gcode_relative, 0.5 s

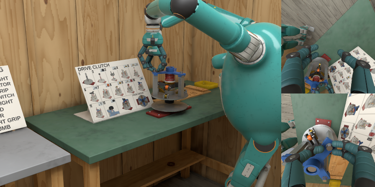R 503 -44 227, -1 -1 -100, 97 -24 0, 17, tips 0 -18 129, 12 17 131, -12 16 131. L 408 239 316, 1 0 -100, 95 33 1, 50, tips 0 34 145, 12 -33 147, -12 -33 146. Base. Camera -167 1655 604, 39 -88 -26, -91 -41 -1

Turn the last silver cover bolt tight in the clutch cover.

T1 G91 G1 X1.4 Y-1.9 Z0.2 A0.3 B0.2 C61.6 S17.4
T2 G91 G1 X0.0 Y0.0 Z0.0 A0.0 B0.0 C0.0 S50.0
